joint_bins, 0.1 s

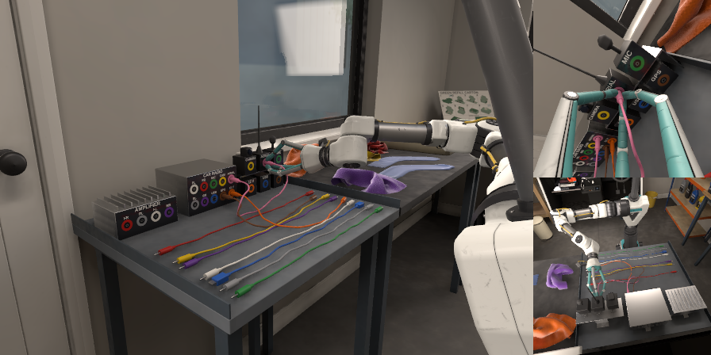R joints 141 72 -112 110 -142 36 65, 836 -335 93, 97 6 -24, -24 -2 -97, 4, tips 0 -15 197, 4 3 198, -4 4 199. Torso joints 100. Base. Camera 88 523 357, 64 -72 -26, -75 -66 0

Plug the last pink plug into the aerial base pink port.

128 129 128 129 128 129 128 36 128 128 128 128 128 128 128 128 128 128 128 128 128
